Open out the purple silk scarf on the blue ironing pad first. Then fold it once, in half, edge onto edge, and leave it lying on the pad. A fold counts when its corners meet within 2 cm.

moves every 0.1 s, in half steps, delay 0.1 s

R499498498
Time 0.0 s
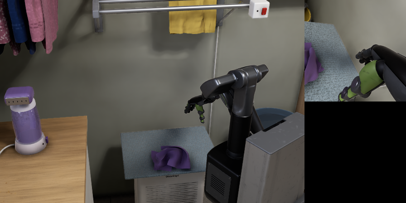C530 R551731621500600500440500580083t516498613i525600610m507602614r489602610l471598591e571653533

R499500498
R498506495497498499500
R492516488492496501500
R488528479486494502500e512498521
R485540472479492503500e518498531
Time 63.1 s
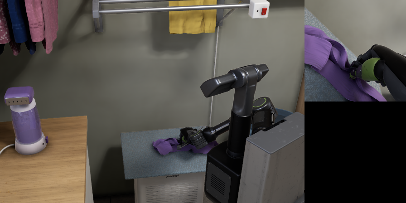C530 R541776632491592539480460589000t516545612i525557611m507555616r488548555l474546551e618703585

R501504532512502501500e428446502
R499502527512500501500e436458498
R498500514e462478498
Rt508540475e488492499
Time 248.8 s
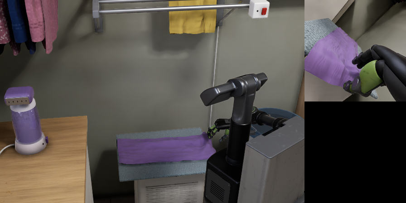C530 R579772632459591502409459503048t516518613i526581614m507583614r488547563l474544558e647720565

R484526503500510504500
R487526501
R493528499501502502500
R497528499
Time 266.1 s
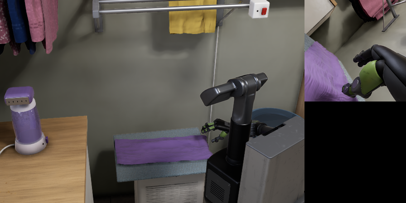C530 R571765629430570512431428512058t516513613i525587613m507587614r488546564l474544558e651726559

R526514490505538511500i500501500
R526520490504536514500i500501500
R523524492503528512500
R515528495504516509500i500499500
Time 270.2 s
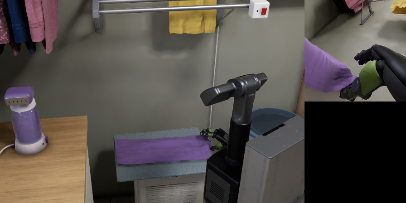C530 R569777635424553538453415525074t516504613i525595611m507595614r487546564l474544558e646750549

hold
hold
hold
hold
R496492500499496492500
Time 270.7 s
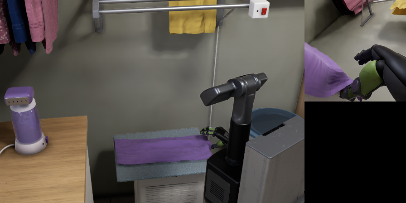C530 R570775635424553537453415524074t516504613i525595611m507595614r487546564l474544558e647748549

R490486498494492483500
R485482496492486477500
R482484495491482475500
R484484494493478479500
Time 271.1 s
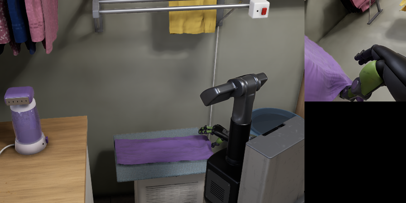C530 R568773634428563529441422523074t516504613i525595611m507595614r487546564l474544558e649742553

R485486491494474483500
R487488491495474485500
R490490492496478486500
R494494496499486492500
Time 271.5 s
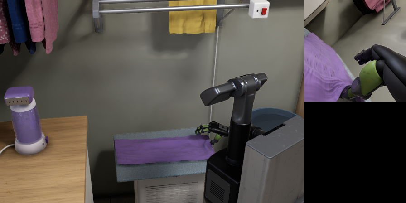C530 R565771633432572516430430516074t516504613i525595611m507595614r487546564l474544558e648731561

R499496498
hold
R499498498
hold
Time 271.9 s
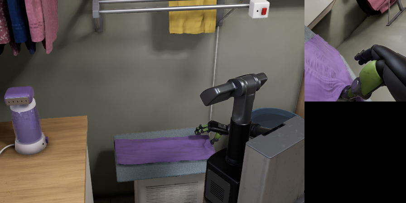C530 R565771632434574511427433512074t516504613i525595611m507595614r487546564l474544558e647727564

hold
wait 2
Re500484504
Re498470510
Re495466513
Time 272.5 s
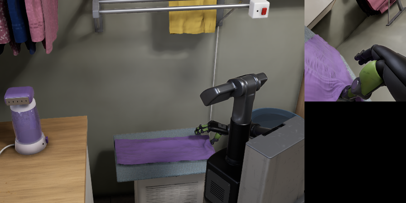C530 R565771632434574512427433512074t516504613i525595611m507595614r487546564l474544558e647726564

Rt500506500i500495501m500495500e494472511
R501500497499498498500
R501500497500498496500t500506500e493482510
R501500497500496496500t500505500m500495500e493480510
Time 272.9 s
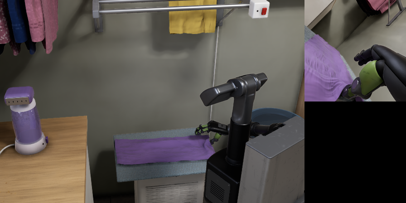C530 R565771632434574511427433512067t516508613i525591612m507592614r487546564l474544558e646721567

R500500496t500505500m500495500e493482510
R500502496498496496500t500504500m500495500e492484506
R501500497500496496500t500504500i500504499m500495500
R501500497500496496500t500504500m500495500
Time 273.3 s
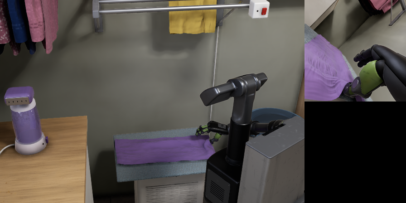C530 R565771632435576510425434511059t516513613i525590612m507587614r487546564l474544558e644717569

R501500497t500504500i500504499m500495500
R500500496499496498500t500504500i500505499m500495500
R500500496500496496500t500503500i500505499m500495500
R500502496500496496500t500503500m500495500
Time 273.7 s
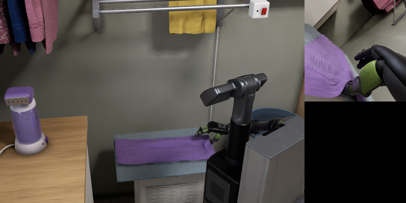C530 R565772631437577508423436509054t516517613i525594611m507581614r487546564l474544558e643715570

R501500497501496497500t500503500m500495500
R501502497498496496500t500503500m500495500
R501500497498496496500t500503500m500495500
Rt500503500m500494500
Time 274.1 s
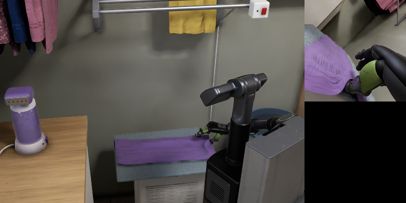C530 R566772631439579506421439507049t516521613i525598610m507574614r487546564l474544558e642714571

R501500497501498497500t500503500m500494500
R501500497500496496500t500503500m500494500
R500500496500496496500t500503500m500494500
R500502496500496496500t500503500m500494500
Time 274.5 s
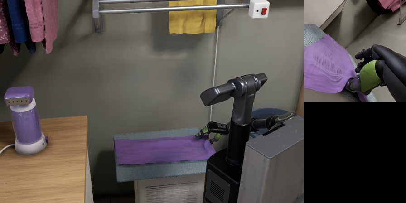C530 R566773631440580505420440506043t516524613i525598610m507568615r487546564l474544558e641712572

Rm500494500
R501500497500496496500t500503500m500494500
R501500497t500503500m500494500
R501500497498496496500t500503500m500494500
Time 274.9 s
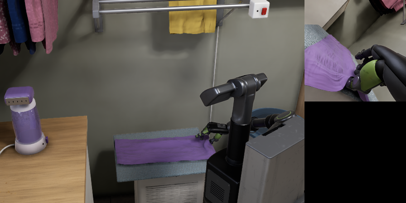C530 R566773630443582503418442503036t516527613i525598610m507560615r487546564l474544558e640711572

R501500497t500504500m500493499
R499498498m500494499
R498496496t500504500
Rt500504500
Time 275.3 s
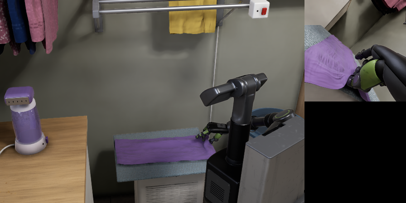C530 R567773630444583501417444502028t516531613i525598610m507552614r487546564l474544558e640711573

R499496498t500504500
Rt500504500
Rt500504500
Rt500505500
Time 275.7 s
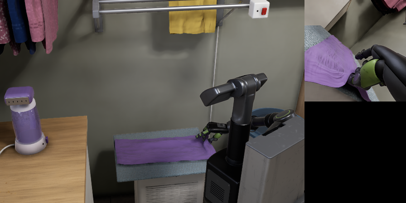C530 R566773630444583501417444502023t516535613i525598610m507551614r487546564l474544558e640711573

Rt500506500
hold
Rt500506499
Rt500506499
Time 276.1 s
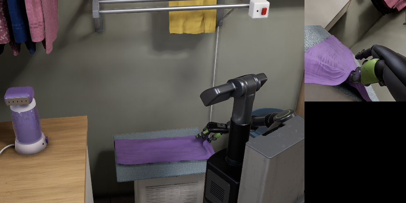C530 R566773630444583501417444502020t517539614i525598610m507553615r487546564l474544558e640711573

R500496500501498497500t500509498
R505484502501498493500
R509468505501496487500t500511497i500497501m499493497l500500499
R511450506500496480500t503526489i500489503m497486493r501500498l501500498
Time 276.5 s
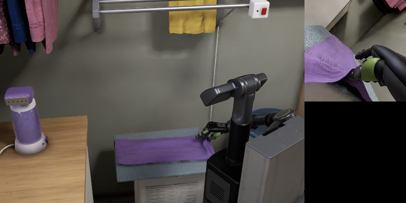C530 R567772630446584501416446501019t517541614i525598610m508554616r487546564l474544558e640710573

R513440505500496476500t506539478i499482503m496479488
R509432505502496475500t507543473i499482502m495476486r500500497l501500498
R503432501501496478500i499487501l501500498
R498438501500498480500i500493500r500500498
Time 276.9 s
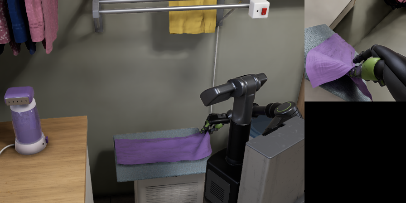C530 R570761631459591500409459499001t519552611i525582613m507556616r488546562l475544556e638699571

R498446501500498485500t502524481i500495500r500500498l500500498
R497464499500498489500t502515487m498493494r500500498l500500498
R497484499t502513489m499499499r500500498l500500498
Rt502512490m500502502r500500498l500500498
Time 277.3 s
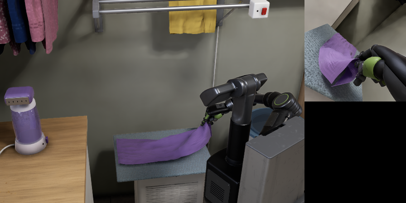C530 R570751632469595500405469497000t520570601i524584613m503532603r488546559l475544554e635689570

Rr500500498
hold
Rr500501498l500501499
hold
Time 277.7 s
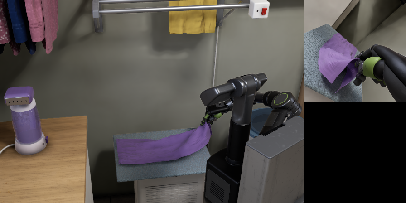C530 R570751632470595499405470497000t520570601i524584613m503534605r488546557l475544552e634689570

hold
Rr500501499
Rl500501500
Rr500501499
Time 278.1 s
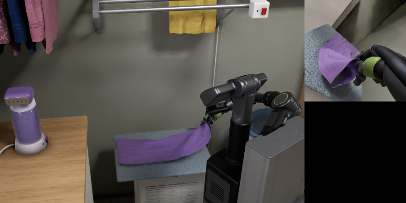C530 R570751632470595499405470497000t520570601i524584613m503534605r488547556l475545551e634689570

hold
hold
hold
hold
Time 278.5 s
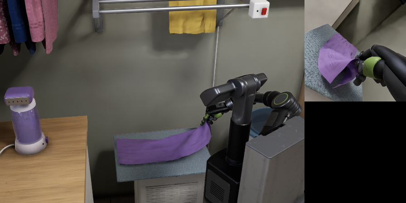C530 R570751632470595499405470497000t520570601i524584613m503534605r488548555l474546551e634689570

hold
hold
R509482500501498497500
R519462503501496493500
